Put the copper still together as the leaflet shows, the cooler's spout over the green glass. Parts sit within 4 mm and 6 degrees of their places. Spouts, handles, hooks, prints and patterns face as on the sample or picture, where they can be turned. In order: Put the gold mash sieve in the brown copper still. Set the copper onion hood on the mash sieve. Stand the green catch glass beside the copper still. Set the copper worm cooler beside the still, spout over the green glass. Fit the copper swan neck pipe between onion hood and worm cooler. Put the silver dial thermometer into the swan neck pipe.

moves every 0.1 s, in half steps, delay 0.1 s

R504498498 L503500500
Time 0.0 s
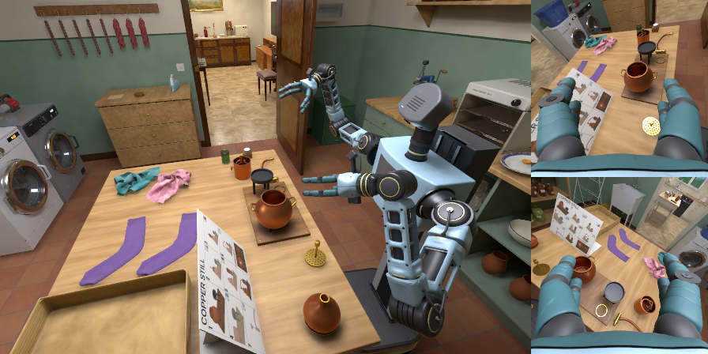C535 R524589524426542447434469568112t519434631i519566631m481566631r481434631e594636559 L537613401440546565580528553111t519566631i519434631m481434631r481566631e584653328

R503496497 L503496500
R503486497e500488500 L503488500e500488500
R501474498e500474500 L503474497e500476500
R503458500e500460500 L503460497e500462500
R504446498e502446501 L503446497e497448500
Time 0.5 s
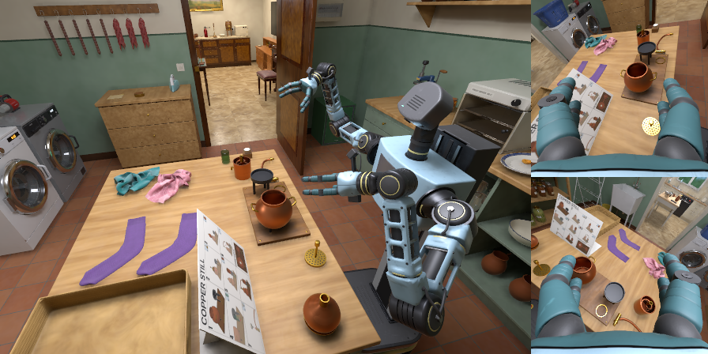C535 R524587524426542447433470568112t519434631i519566631m481566631r481434631e594633559 L537611401440546565580528553111t519566631i519434631m481434631r481566631e583650328

R504436498e503436503 L504436498e494440501
R504436498e503436503 L503436500e496440502
R503436500e502438501 L503438500e497440500
R503442500e500444500 L501444498e500446500
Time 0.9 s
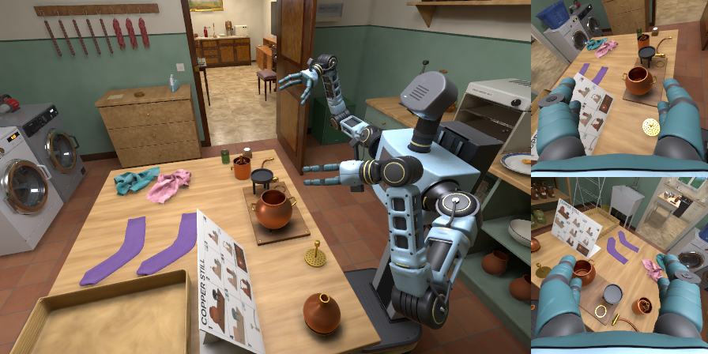C535 R524578524426542447433470568112t519434631i519566631m481566631r481434631e594625560 L537603401440546565580528553111t519566631i519434631m481434631r481566631e583643328

R501444498e500446500 L503444497e500446500
R503444497e500444500 L503444497e500446500
R503444497e500446500 L504446498e500446500
R504446498e500448500 L504448498e500448500
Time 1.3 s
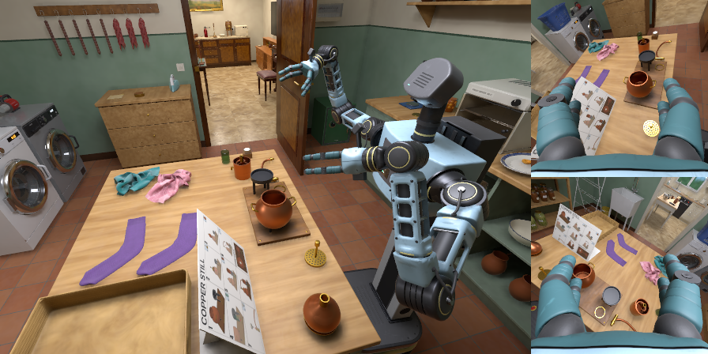C535 R524569524426542447433470568112t519434631i519566631m481566631r481434631e594616560 L537594401440546565580528553111t519566631i519434631m481434631r481566631e583634328

R504448498e500450500 L504450498e502452501
R504444498e500446500 L501444498e500446500
R504444498e500444500 L501444498e500444500
R504446498e500448500 L501446498e503448500
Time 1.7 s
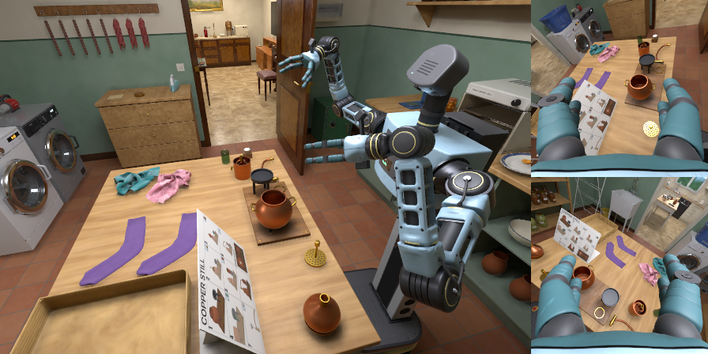C535 R524560524426542447433470568112t519434631i519566631m481566631r481434631e594605560 L537584401440546565580528553111t519566631i519434631m481434631r481566631e583623328

R504444498e500446500 L504444498e503446500
R503440497e500442500 L504440498e500444500
R501440498e500442500 L504440498e500442500
R501444498e498446499 L504446498e503446500
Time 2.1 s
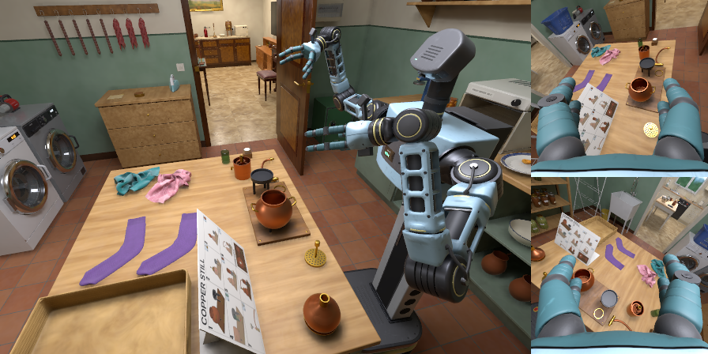C535 R524551524426542447433469568112t519434631i519566631m481566631r481434631e594596560 L537575401440546565580528553111t519566631i519434631m481434631r481566631e583614328

R503454500e497456497 L501454498e508454499
R504466498e497470500 L501468498e508466499
Re498484499
L504492498
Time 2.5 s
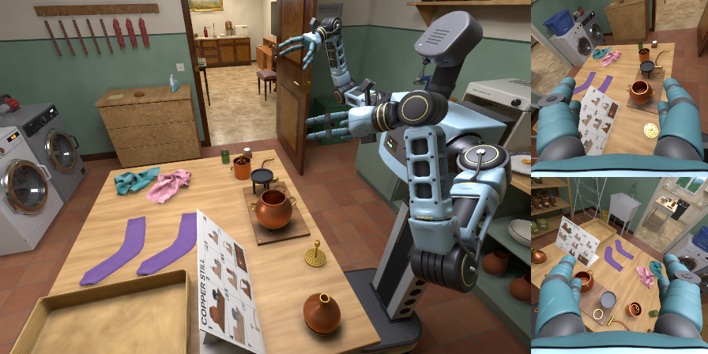C535 R524544524426542447434469568112t519434631i519566631m481566631r481434631e594591559 L537569401440546565580528553111t519566631i519434631m481434631r481566631e584608328

hold
hold
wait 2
R503496493498500499500
R502494481491498495500
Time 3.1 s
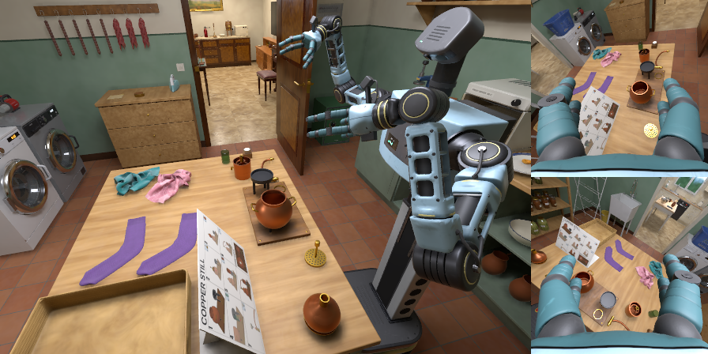C535 R524543524426542447433470568112t519434631i519566631m481566631r481434631e594590559 L537568401440546565580528553111t519566631i519434631m481434631r481566631e584607328

R502490466480498489500
R502486447467496481500
R503482430451494471500
R506480413437492460500
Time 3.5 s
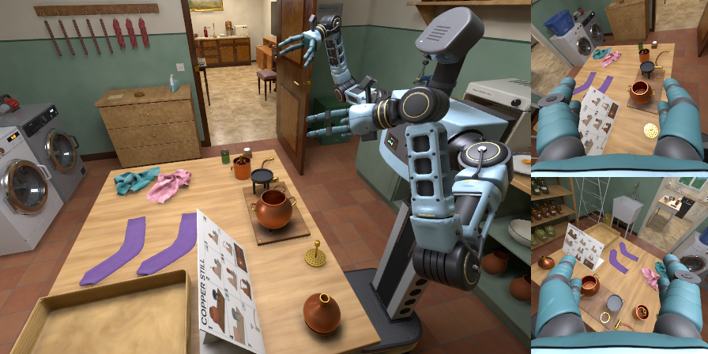C535 R524542518430540441431482570112t519434631i519566631m481566631r481434631e594588560 L537568401440546565580528553111t519566631i519434631m481434631r481566631e584607328

R508476401425492447500
R513470392414492431500
R514464388404492412500
R514458390393492393500
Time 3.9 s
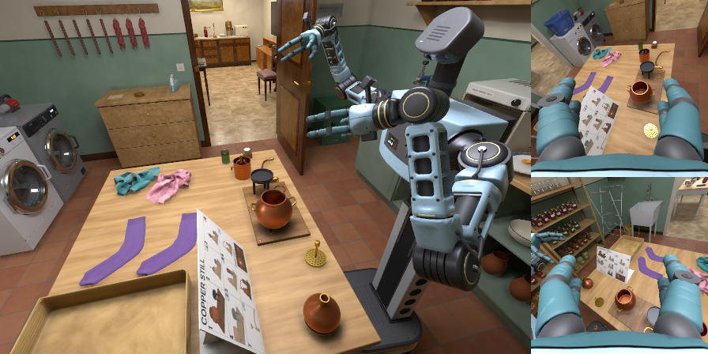C535 R525539505441533426429524567112t519434631i519566631m481566631r481434631e595585560 L537568401440546565580528553111t519566631i519434631m481434631r481566631e584607328

R511452398386492374500
R502446412378492355500
R489440427373490336500
R475436449367488321500e511460499
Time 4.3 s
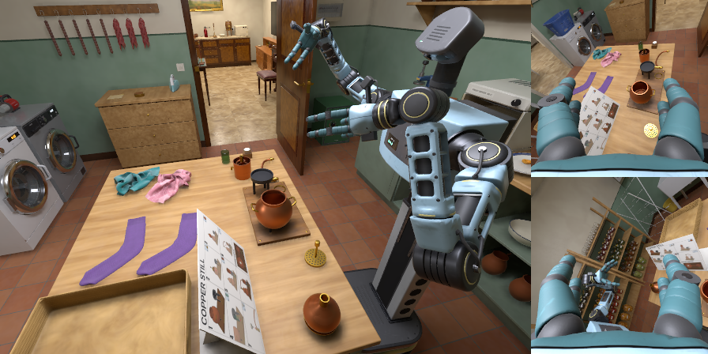C535 R526531487460513409466590528112t519434631i519566631m481566631r481434631e596579560 L537568401440546565580528553111t519566631i519434631m481434631r481566631e584607328

R456436472363486307500
R434444498358484297500
R413462522351482292500e518462497
R395488544346482290500
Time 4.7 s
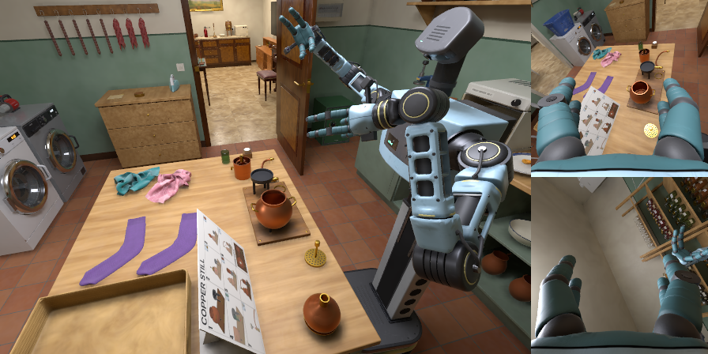C535 R519519481461477411570556455112t519434631i519566631m481566631r481434631e599571560 L537568401440546565580528553111t519566631i519434631m481434631r481566631e584607328

R380522562340484294500
R377558576337490301500
R384594583335498310500
R400626586336508321500
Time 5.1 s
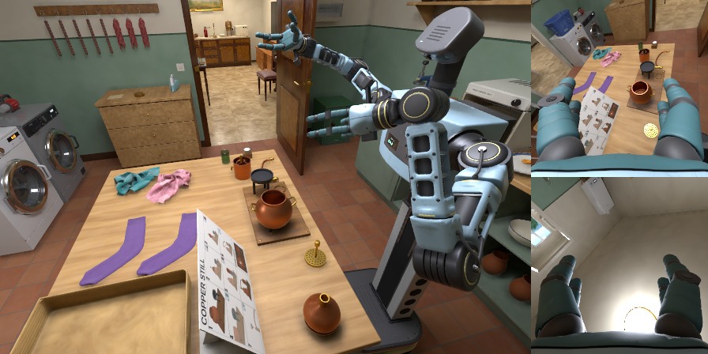C535 R502521490436465431572440464112t519434631i519566631m481566631r481434631e602567559 L537568401440546565580528553111t519566631i519434631m481434631r481566631e584607328

R424650585343516335500e522472495
R449664579352526349500e521474494
R472666570363534364500e521474494
R493658559376540379500e516476493
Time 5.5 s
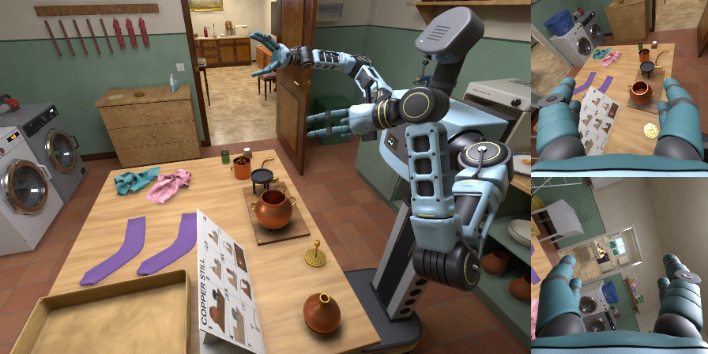C535 R486546505408495460483415550112t519434631i519566631m481566631r481434631e606561558 L537568401440546565580528553111t519566631i519434631m481434631r481566631e584607328

R511644547394540396500e515480494
R522624536411540413500e512482494
R527600527431534429500e509486495
R527574517449528446500
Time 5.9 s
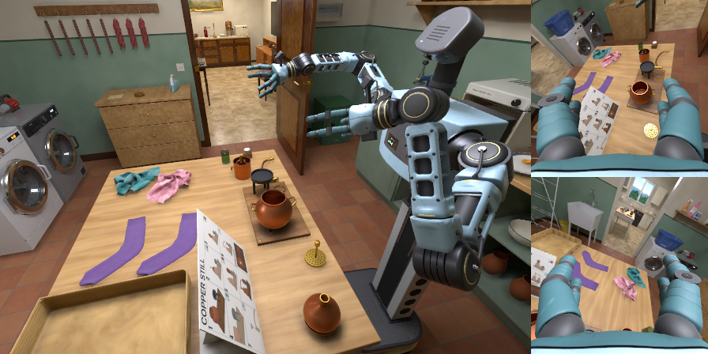C535 R487570514408529473466475591112t519434631i519566631m481566631r481434631e609558557 L537568401440546565580528553111t519566631i519434631m481434631r481566631e584607328

R521548509466520465500
R513526503482512481500
hold
hold
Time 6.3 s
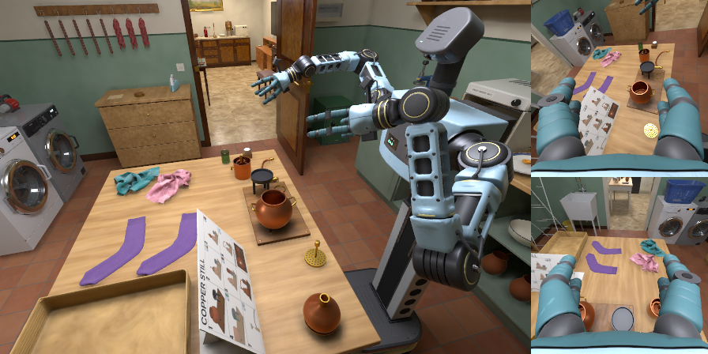C535 R489578515412541476473500596112t519434631i519566631m481566631r481434631e609557557 L537568401440546565580528553111t519566631i519434631m481434631r481566631e584607328

hold
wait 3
R506496499
hold
hold
